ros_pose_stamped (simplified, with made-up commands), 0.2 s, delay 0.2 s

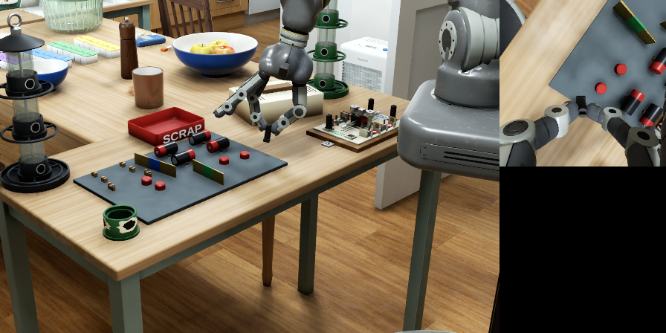R 472 -64 847, 20 17 -97, 96 18 23, 7, tips 0 -17 175, 30 108 170, 0 13 177, -30 97 175. Base. Camera -20 1280 1403, 34 -84 -42, -93 -37 1
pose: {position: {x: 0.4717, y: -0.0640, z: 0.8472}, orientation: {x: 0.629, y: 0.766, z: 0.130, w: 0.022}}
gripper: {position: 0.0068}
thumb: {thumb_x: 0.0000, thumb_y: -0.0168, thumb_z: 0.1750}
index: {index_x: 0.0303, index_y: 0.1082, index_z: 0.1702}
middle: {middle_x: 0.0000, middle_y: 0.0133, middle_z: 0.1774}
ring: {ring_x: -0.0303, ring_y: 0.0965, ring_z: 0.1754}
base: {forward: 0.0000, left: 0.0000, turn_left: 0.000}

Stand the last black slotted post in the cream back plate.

pose: {position: {x: 0.4022, y: -0.1516, z: 0.8473}, orientation: {x: 0.748, y: 0.645, z: 0.152, w: 0.045}}
gripper: {position: 0.0000}
thumb: {thumb_x: 0.0000, thumb_y: -0.0009, thumb_z: 0.1681}
index: {index_x: 0.0303, index_y: 0.1084, index_z: 0.1701}
middle: {middle_x: 0.0000, middle_y: -0.0115, middle_z: 0.1654}
ring: {ring_x: -0.0303, ring_y: 0.0946, ring_z: 0.1757}
